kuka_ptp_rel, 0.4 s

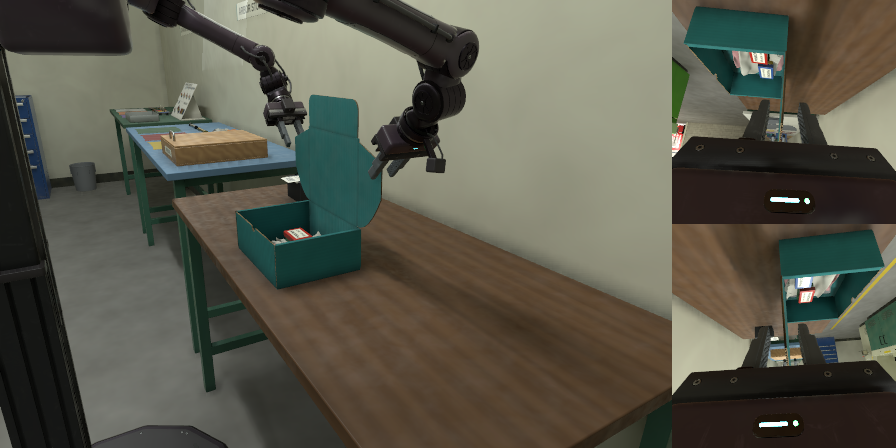R joints 62 47 -75 62 -66 31 12, 550 -222 248, 0 71 -71, -100 1 1, 34. L joints 79 48 -109 68 -41 44 31, 555 207 249, -1 -71 -71, 100 -2 0, 34. Torso joints 945. Base. Camera 32 -950 446, 46 82 -33, 87 -49 0

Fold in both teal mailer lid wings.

R: PTP_REL {A1 -1.76, A2 -2.15, A3 -0.13, A4 -0.30, A5 2.69, A6 -1.62, A7 0.96}
R: GRIP(28.0)
L: PTP_REL {A1 -2.86, A2 -2.30, A3 1.12, A4 -0.98, A5 1.95, A6 -1.81, A7 1.18}
L: GRIP(28.4)
